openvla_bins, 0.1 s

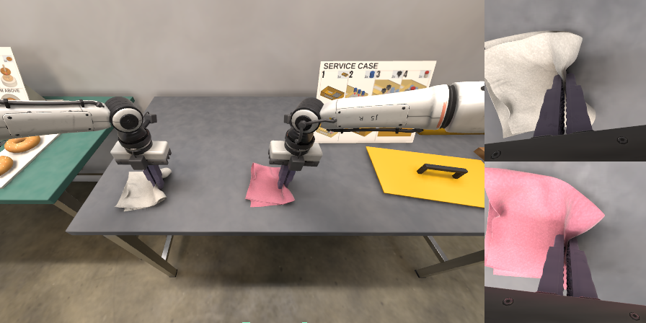R 131 74 580, -5 67 74, 100 5 2, 5. L -272 72 580, -6 67 74, 100 1 7, 4. Base. Head 0 48. Camera 502, 0 -67 -74

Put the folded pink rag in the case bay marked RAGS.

127 127 127 128 128 128 12 128 127 127 128 128 128 0 128 128 128 128 128
